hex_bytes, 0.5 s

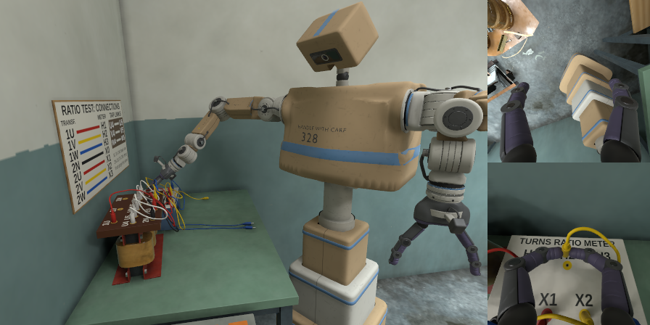R -438 381 1130, -77 63 -11, -14 0 99, 7, tips 0 -16 130, 0 7 132. L 391 349 497, 0 100 0, -96 0 28, 126, tips 0 75 146, 0 -74 147. Base. Camera 531, -1 23 97, 100 3 0

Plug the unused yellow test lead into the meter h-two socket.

77A8267E27C78487B8FFF800800800800800800800800800800800800000800800800800800800800800800
